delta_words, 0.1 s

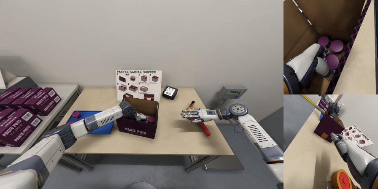R 352 562 330, -27 96 8, -92 -28 28, 28, tips 56 104 75, 27 143 97, 4 150 106, -17 144 98, -39 120 88. L -3 649 344, 1 94 -35, -77 -21 -60, 43, tips 14 -7 125, 14 -86 125, 6 -44 65, -10 -42 58, -22 -40 52. Base. Head 0 43. Camera 688, 0 68 73, 100 0 0

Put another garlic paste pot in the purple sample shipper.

R right 0 open 1t500500500i499499501m500504495l500502497 L up 2 open 1t500501500i501500500m500500506r500501506l500501503 B500500500 E501500
